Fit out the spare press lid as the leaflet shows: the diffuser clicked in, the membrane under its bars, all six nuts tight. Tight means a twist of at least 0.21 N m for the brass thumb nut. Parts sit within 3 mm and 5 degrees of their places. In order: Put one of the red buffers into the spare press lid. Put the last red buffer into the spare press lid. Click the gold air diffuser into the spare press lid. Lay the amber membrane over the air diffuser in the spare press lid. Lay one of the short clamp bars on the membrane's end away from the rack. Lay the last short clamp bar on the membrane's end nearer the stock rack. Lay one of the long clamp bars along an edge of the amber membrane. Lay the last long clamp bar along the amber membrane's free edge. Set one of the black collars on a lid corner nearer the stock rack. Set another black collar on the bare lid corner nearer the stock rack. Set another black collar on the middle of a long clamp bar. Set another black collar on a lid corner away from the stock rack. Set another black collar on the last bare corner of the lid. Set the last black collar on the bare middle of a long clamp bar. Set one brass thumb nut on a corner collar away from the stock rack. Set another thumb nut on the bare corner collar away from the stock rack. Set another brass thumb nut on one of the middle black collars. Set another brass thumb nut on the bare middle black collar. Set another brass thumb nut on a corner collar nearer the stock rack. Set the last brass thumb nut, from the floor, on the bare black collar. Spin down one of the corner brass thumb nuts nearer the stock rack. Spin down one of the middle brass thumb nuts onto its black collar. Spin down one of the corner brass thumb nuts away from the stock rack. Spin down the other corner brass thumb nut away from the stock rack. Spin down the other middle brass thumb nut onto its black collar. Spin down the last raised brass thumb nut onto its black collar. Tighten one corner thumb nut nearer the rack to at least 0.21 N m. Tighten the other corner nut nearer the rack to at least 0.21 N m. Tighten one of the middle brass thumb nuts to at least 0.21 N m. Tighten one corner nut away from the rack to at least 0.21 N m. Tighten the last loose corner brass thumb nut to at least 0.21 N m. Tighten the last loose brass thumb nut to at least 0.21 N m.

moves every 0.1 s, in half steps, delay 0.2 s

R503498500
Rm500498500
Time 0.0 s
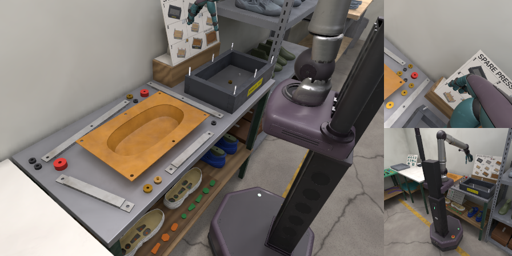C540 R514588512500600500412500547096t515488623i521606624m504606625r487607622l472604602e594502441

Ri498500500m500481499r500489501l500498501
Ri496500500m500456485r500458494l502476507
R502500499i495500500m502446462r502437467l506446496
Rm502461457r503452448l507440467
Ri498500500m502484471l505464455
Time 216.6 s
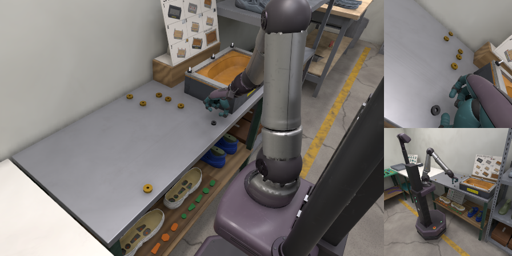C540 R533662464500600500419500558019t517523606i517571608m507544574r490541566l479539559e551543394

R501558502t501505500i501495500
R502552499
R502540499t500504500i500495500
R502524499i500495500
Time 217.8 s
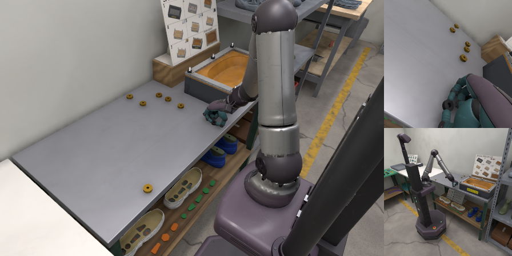C540 R533675464500600500419500558008t518529605i518562607m507544572r490541563l479539557e549549406

R505442506500502500500i501495499m500500497l500500498
R517414520500504500500m500500497r500500497l500500498
R530400535500506500500
R540392547500508500500m500500497r499501498l500501499
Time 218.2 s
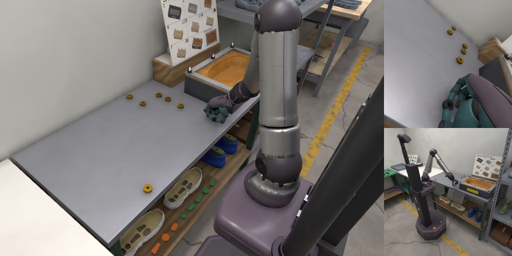C540 R533669465500600500419500559007t518530606i518562608m507544568r491540560l479539555e550547402

R545392553500510500500
R548392556500510500500
R551396559500510500500m500501499r500501499l500501499
R556408568500510500500
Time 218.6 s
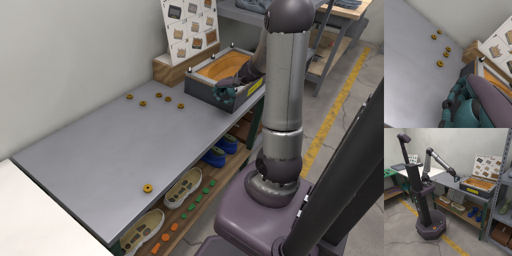C540 R540650473500600500422500563007t518530606i518562608m507544565r490541558l479540553e553543393

R563424577500510500500
R571448587500510500500
R578470594500510500500e495532578
R580486597500510500500
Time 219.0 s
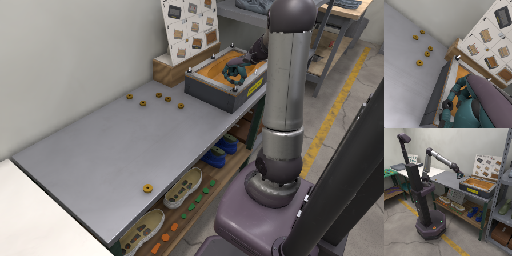C540 R550635486500600500426500567008t518530606i518562608m507545564r490542557l478541552e554543393

R580494600500510500500
R580498600500510500500
R582500599502510499500
R580500597502510499500
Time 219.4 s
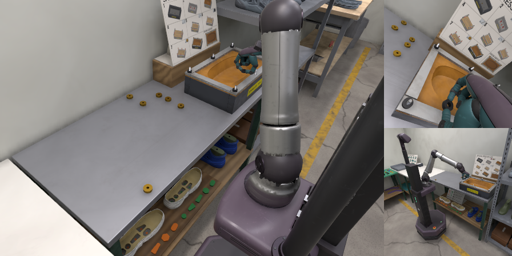C540 R564632504500600500430500572008t518530606i518562608m507545564r490542557l478541552e554549408

R576500593503510500500
R566504580501508502500
R552508561501506502500
R531506534
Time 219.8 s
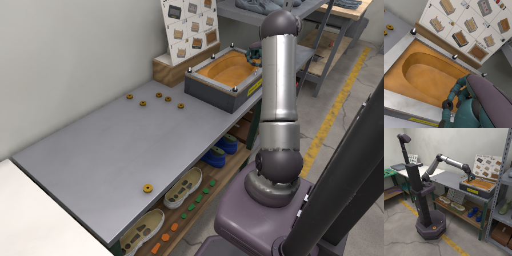C540 R578632521500600500435500576008t518530606i518562608m507545564r490542557l478541552e560560424

R513502512
R503498500502502499500
hold
hold
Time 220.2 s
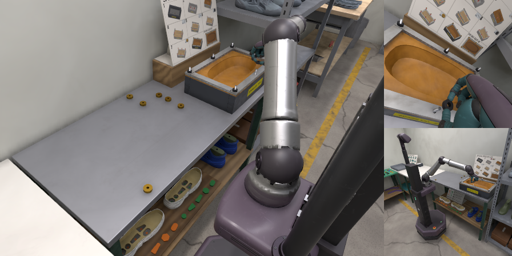C540 R583633528500600500436500577008t518530606i518562608m507545564r490542557l478541552e565567431

R502510499507500502500
R502524499511500504500e496498498
R502532499510500502500
R499532498507500502500
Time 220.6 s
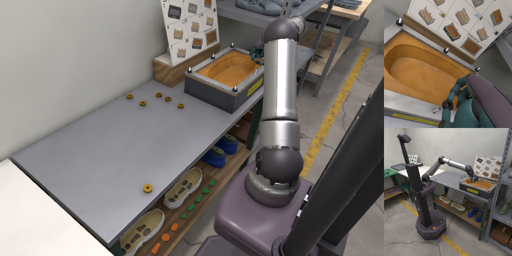C540 R583634528499600502437498577008t518530606i518562608m507545564r490542557l478541552e565566431

R500522497
hold
hold
hold
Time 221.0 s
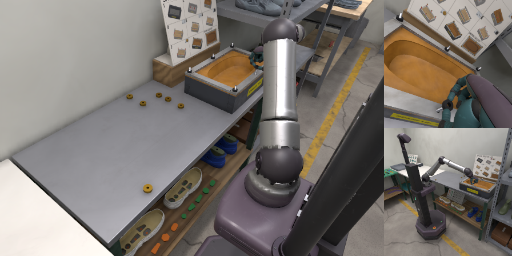C540 R583640528498600506437494577008t518530606i518562608m507545564r490542557l478541552e565567431

hold
Rt500501500i501495497
R499500498
R499502498
R499506498
R500508497
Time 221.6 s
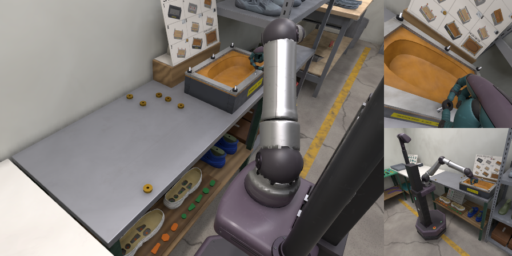C540 R583640528498600506437494577008t518530607i518562608m507545564r490542557l478541552e565567431

R500510497
R502510496
R500512497
R500512497
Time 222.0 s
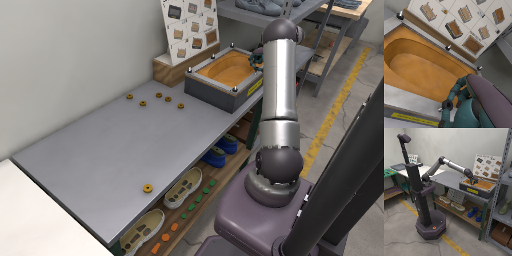C540 R583642528498600506437494577008t518530607i518562608m507545564r490542557l478541552e565567431

R500512497
R500510497
R500510497
R500510497
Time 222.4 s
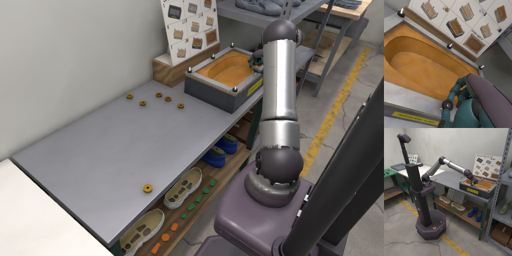C540 R583644528498600506437494577008t518530607i518562608m507545564r490542557l478541552e565568432

R500512497
R500512497
R500510497
hold
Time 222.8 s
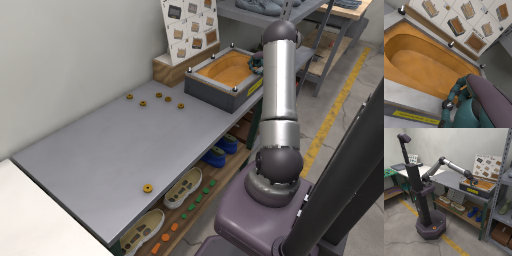C540 R583646528498600506437494577008t518530607i518562608m507545564r490542557l478541552e565568432

hold
R500500497i500496498
Rt500501500i500499500
R500498497t500499500i500501500
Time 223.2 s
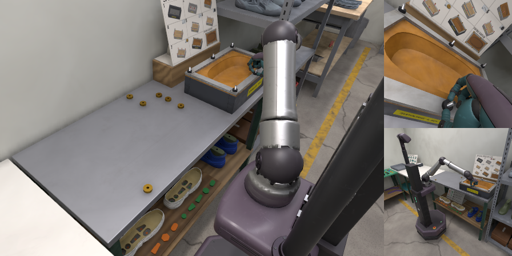C540 R583647528498600506437494577008t518530607i518562608m507545564r490542557l478541552e565569433

R499492496
R492470488500502500500t500496501i500502499
R484450475500504500500t500495500i500505499
R462452443499508498500t499490500i499511500m500499505r500498503l500500502
